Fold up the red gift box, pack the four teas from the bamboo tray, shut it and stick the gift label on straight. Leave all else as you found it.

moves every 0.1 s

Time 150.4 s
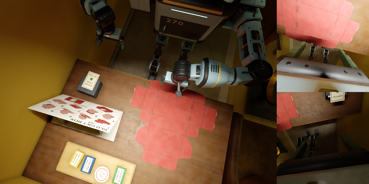C574 R467701375500600500403500525110e427644441 L551718321500600501403500525110e627663319

hold
B500502500
B501506498
B502512496
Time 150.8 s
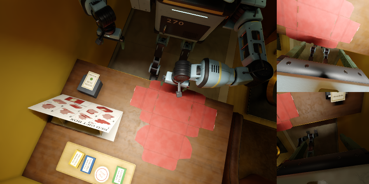C574 R468701375500600500403500526110e428644441 L551718321500600501403500525110e628663319

B502518495
B503523493
B504526492
B505530491
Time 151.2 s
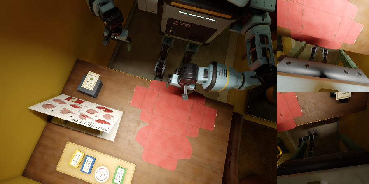C574 R477701373500600500404500528110e437644441 L559718317500600501404500527110e635663314

B505533490
B505535490
B505534490
B505534490
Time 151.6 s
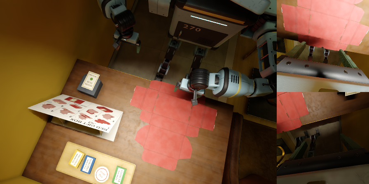C574 R490701370499600500405500531110e451644439 L570718311500600501405500530110e645663306

B504532490
B504530491
B504526492
B503522493
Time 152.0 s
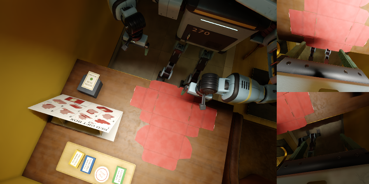C574 R500701367499600500406500533110e464644437 L579718306500600501406500533110e654663298

B502516495
B502511497
hold
hold
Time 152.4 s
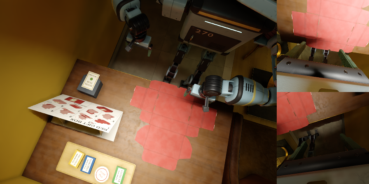C574 R503701366499600500406499534110e469644436 L582718305500600501406500534110e658663295

hold
hold
hold
hold
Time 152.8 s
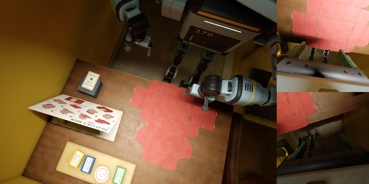C574 R503701366500600500406500534110e469644436 L581718305500600501406500534110e657663296

hold
hold
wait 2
R498500500500501500500
R496501499499502499500
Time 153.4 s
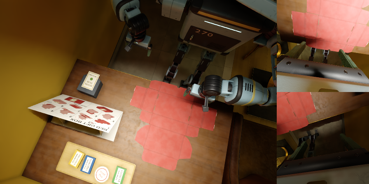C574 R503701366500600500406500534110e469644436 L581718305500600501406500534110e658663295

R493502499499504499500
R491504499499505498500e499509508
R489505499498506498500e500511508
R487506498497507497500e500516510
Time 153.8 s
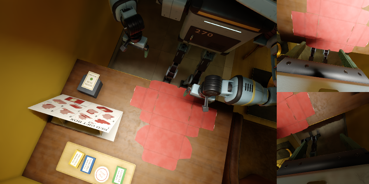C574 R500702366502600498408503540110e469648439 L581719305500600501406500534110e658663295

R486507498497508496500e500521510
R487510497498508496500e499524508
R487512496498508496500e499525505
R488515494498508495500e500527505
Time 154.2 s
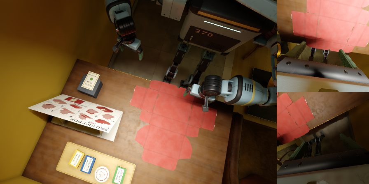C574 R494706364508600494414510551110e468659442 L581719305500600501406500534110e658663295

R490517492498507494500e500531501 Le500499500
R493521490498507494500e500535497
R496522484498506493500e500536491
R501524483499504493500
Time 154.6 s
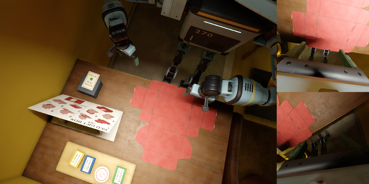C574 R490715360518598489423521560110e468673441 L581719305500600501406500534110e657663295

R504522479499503494500e502534481
R509525476500501494500e503533476
R513522472500499495500e503529471
R517520470501498497500e504526467
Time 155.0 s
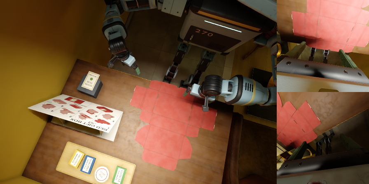C574 R492724351526596488426527562110e470687430 L581718305500600501406500534110e658662296

R521519469501496498500e504523463
R523515468501495499500e505516461
R524513467501494501500e506512458
R524509467501493503500e507507457
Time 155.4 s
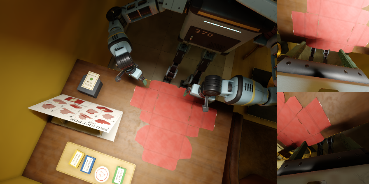C574 R503732335528596493422527557110e472696413 L581718305500600501406500534110e658662295

R525508469502492504500e508503458
R524504470501492505500e509498459
R521502472500493506500e509495462
R519501475501493507500e510493464
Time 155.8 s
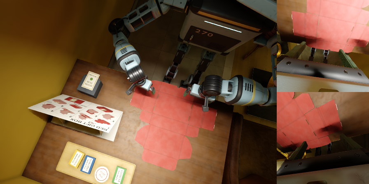C574 R513735324523597498415521549110e477695394 L581718305500600501406500534110e657662295

R517499477501493508500e510491466
R514497479500494508500e509489470
R512497482500495508500e509490475
R510495484499495507500e508489478
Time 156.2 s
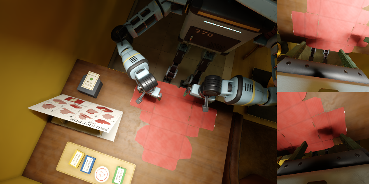C574 R521734313509600501408508539110e482691380 L581719305500600501406500534110e658662295

R508497487499496506500e507490482
R505498490500497505500e506492486
R503497493500498504500e505493490
R503498496500499503500e503495493
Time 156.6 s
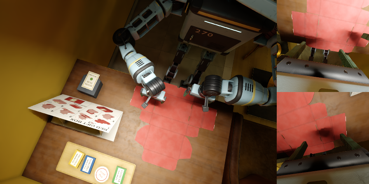C574 R523733308502600500406502535110e485687374 L581718305500600501406500534110e658662295

R501499498
hold
hold
R500500500500499500500
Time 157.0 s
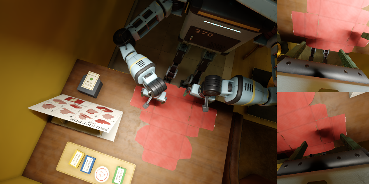C574 R524732308500600500406500535110e485686373 L581718305500600501406500534110e658662295

hold
R499504495 L502506492
R496510484499499499500 L504517476500499501500
R495516476499498498500 L506525463500498502500
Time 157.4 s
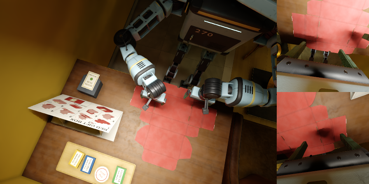C574 R523734305501600500406501533110e486687372 L582722300500600501406499533110e659664295

R494519474499497498500 L507528458501498502500
R495521476499497498500 L507528459500498502500
R495523479499497498500 L507529460500498502500
R495526483 L507530462
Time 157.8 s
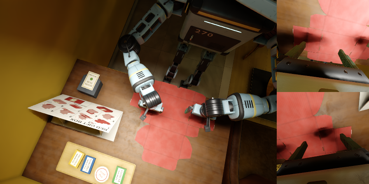C574 R521744294504600499404504529110e492690366 L586735282497600502405497530110e663671295

R496529487499499499500 L506534465500499502500
R498529490 L504539472499498502500
R499526494 L503543481499499501500
R499523497 L501541488
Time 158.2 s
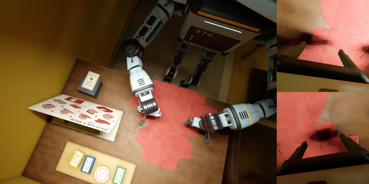C574 R520756289506600499404506528110e497695364 L589752270495600502404495529110e661680297

R499517499 L500532494
R500510500 L499520498
R500504501 L500509500
hold
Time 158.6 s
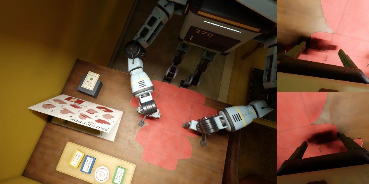C574 R519761289505600499404505528110e499697364 L589762268495600501404495529110e659685298

R500500500
hold
R499502500 L500504500
R498507500 L499512500
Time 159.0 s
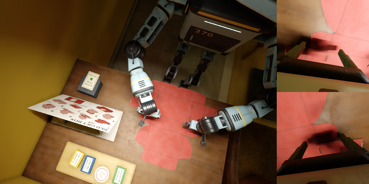C574 R519762289505600498404505528110e499697364 L589762268495600501404495529110e659685298

R498511500 L498516500
R500512500 L497514500
R504509499 L496509501
R507504498 L493504503
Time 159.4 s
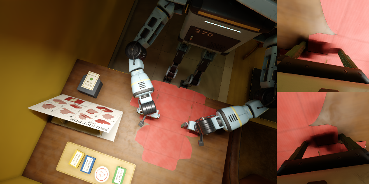C574 R519766289505600499404505528110e500699364 L588767268496600501404496528110e656688299

R510501497e503498496 L491503504
R507498497 L491499504501500502500
R503493498 L494494502
R504486498499500497500 L493487502501500504500
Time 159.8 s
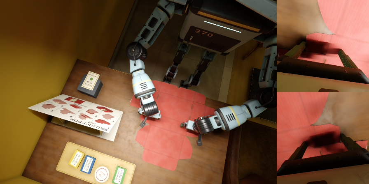C574 R520765288504600499404504528110e501698363 L587767269497600501404497528110e654688300

R507481498498500496500 L493481503501500505500
R510479497498499495500 L491479504502500505500
R507482498498499495500 L494482503502500505500
R498490500499499495500 L502489500502501505500
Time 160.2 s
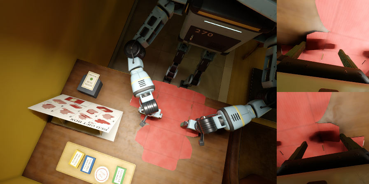C574 R522757288509600497404509528110e498695364 L585759269492600502404491528110e657685298

R491502503 L509501498501501504500
R490511503 L510511497
R495517502 L505517498
R500516500 L499516499
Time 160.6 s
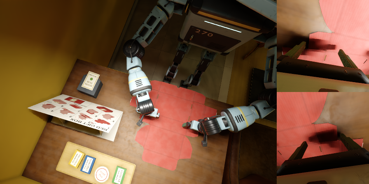C574 R519760289511599497405512528110e497697365 L588762269488599503405488529110e661687298

R504512499499500500500 L496512501
R506506498 L494506502
R507497498499500497500 L494497502501499503500
R505486498497500491500 L495486502503500509500
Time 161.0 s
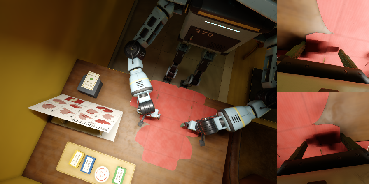C574 R521763288513599496405513528110e498699365 L586765269487599504405487528110e660688299

R507479498496500485500 L493478503505500514500
R510475497495500482500 L491475504506500517500
R512476497494500482500e490499510 L489475505506501519500
R513478497494499482500 L487477506506501519500
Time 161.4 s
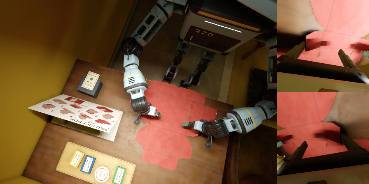C574 R524753288535593489411537526110e494698369 L584755270465593510411463526110e670688299

R511478496495500483500 L488478505506500517500
R512480496496500485500 L488480504505500514500
R513485496497500490480 L488485504503500510480
R512494496498500495500 L487494504501500505500
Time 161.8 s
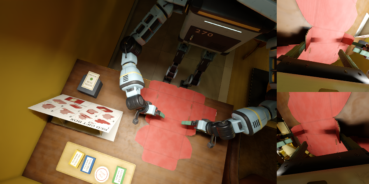C574 R528745286553583485420555524109e493699371 L579748271447584515420445523110e674691300

R515502496499500498468 L485502505501500502465
R517508495 L483508506
R518513494500500500474 L482513506500500500474
R516517495 L485517505
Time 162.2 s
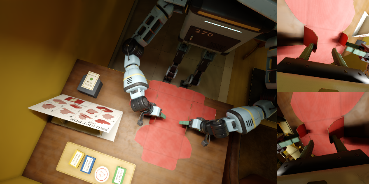C574 R536748284555582484422558523056e496701369 L571750273445582516421443523055e668693300

R514519496 L486519504
R512519497 L487519504
R511517496 L489517503
R507515497 L493514502
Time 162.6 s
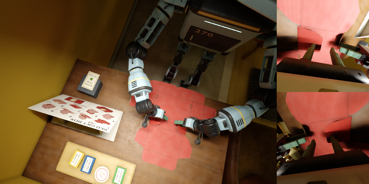C574 R541756282555582484422558523050e501705367 L566758275445582516421443523050e662697302

R505512499 L496512501
R503509500 L498510501
R501506500 L499506500
hold
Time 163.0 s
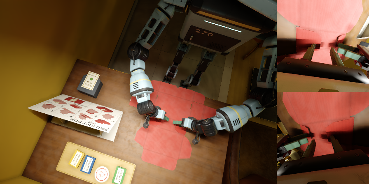C574 R543759282555582483421557523050e503706367 L565761275445582516421443523050e660698303

R496496501 L504495499
R487478504 L513478496
R474467507500500500500e477484509 L525467491
R464472512 L536472489e535483493
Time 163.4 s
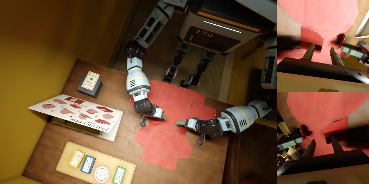C574 R539753283555582483421557523050e497703369 L568755274445582516421443523050e667694301

R466485521501500501510 L540485497500500499510
R480493532501500504500 L536493515499500496500
R493500543502500507540 L531501531498501492540
R501503548504500510540 L526503540497501489540
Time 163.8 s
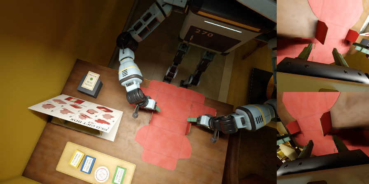C574 R527747297549586485418552524074e486701381 L586749279450585514418448524074e683690301

R506505549505500514536 L523506544496500486535
R508508548506499517500 L522509544495500482500
R508510548507499519500 L522510543494500480500
R508511548507500520500 L522511543493500479500
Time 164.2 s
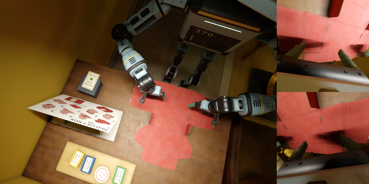C574 R529750316530595491409531527110e480699391 L595752296470595509409469527109e686686300

R508515546506500518500 L521516541494500481500
R507524540504500513500e499504508 L517525537496500487500
R505524529503500508500 L512525527498500492500
R503513514 L506513513
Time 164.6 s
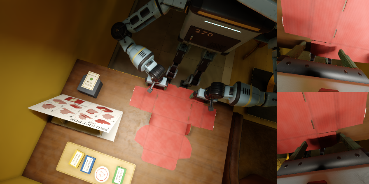C574 R532759336505600498404506528110e479701395 L603761315494600501404494528109e680690300

hold
hold
L500501501
R500504500 L498504501
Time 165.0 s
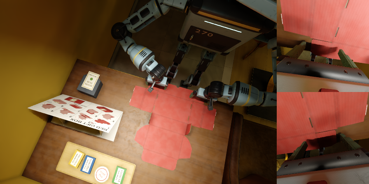C574 R532760337505600498404505528110e479701395 L603762316495600501404495528109e680690300

R499511499500499500500 L496511502
R499516499 L495515502500499500500e492506501
R501514499 L495514502
R504509499 L494509501
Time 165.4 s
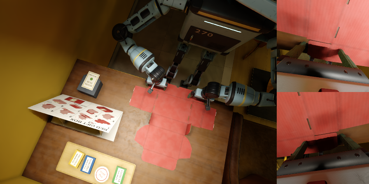C574 R532766336505600498404505527110e480703396 L601767316495600501404495527110e677692301

R508504498 L492506502
R510502497 L490504503
R508498498 L491500503
R505493498 L494495502
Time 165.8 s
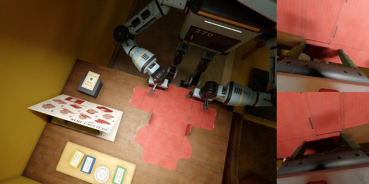C574 R534766336503600499404503528110e482704394 L600767317498600501404498528110e674692300

R505486498499500497500 L494488502501500505500
R507481498498500495500 L493482502501500506500
R510480497498499494500 L491479503502500506500
R507483498498499494500 L493482503502501506500
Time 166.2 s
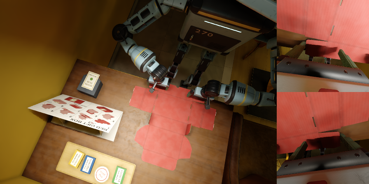C574 R534760336506600498404506528110e480702394 L599762317494600502404494527110e676690300

R498490501 L502490500502501505500
R491501503499500496500 L509500497501500504500
R491511503 L509510497
R495517502 L505517498
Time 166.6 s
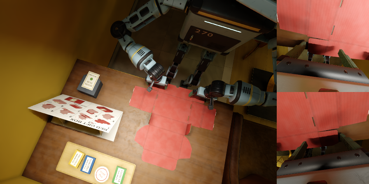C574 R533759336512599496405512528110e478701398 L601761317488599503405488528109e681690300

R500516500 L499517500
R504512499 L496512501
R506506498 L494505502
R506497498499500497500 L494497502501500503500
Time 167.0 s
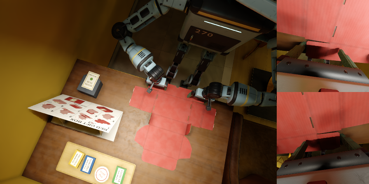C574 R533764336512599497405512527110e480703398 L600766317488599503405488528109e680693301

R505486498497500491500 L495487502503500509500
R507479498496500486500 L494479503505500515500
R510476498495499483500 L491475504506500517500
R512476498494499481500e491489517 L489475505506501518500
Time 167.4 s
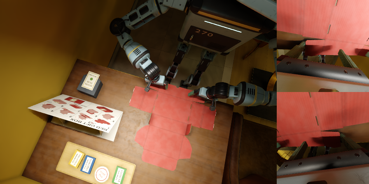C574 R535756335528596492408529527110e476700403 L598758317472596508408470526110e689691303

R513477497494499481500 L488476505506501519500
R511478496495500482500 L488478504506500518500
R512480496496500485500 L488480504505500515500
R513485496497500490480 L487485504503500510480
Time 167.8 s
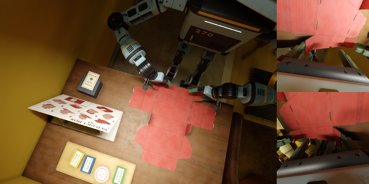C574 R540746334552584486419554523110e474697408 L593748319449584515419446523110e697691305

R513494496498500495500 L487494504501500505500
R514502496499500498462 L485502505501500502470
R517508495500500500500 L483508505e482505496
R519513495500500500471 L482512505500500500475
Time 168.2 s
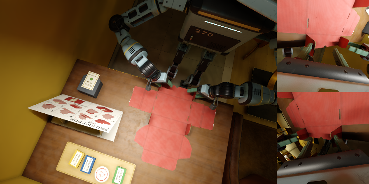C574 R547746332555582484421557522070e476700406 L586748321445582516421443523070e692693304

R516517495 L484517505
R513518496 L487519504
R513518496 L488518504
R511517497 L489517504
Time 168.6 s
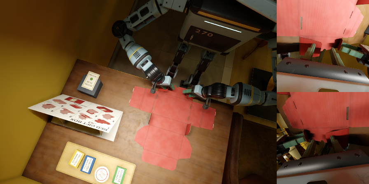C574 R553753330555582484421558522050e480706402 L580755322445582516421443523050e685698305

R507515498 L492515502
R505513499 L495512501
R503509499 L498509501
R501505500 L499505500
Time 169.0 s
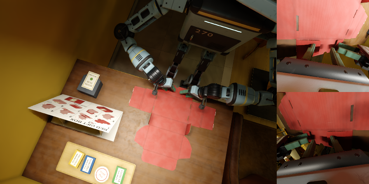C574 R556759330555582484421557522050e482709401 L577761323445582516421443523050e683701305

hold
R496495501 L504496499
R485477504 L515478496
R472466507 L528467491
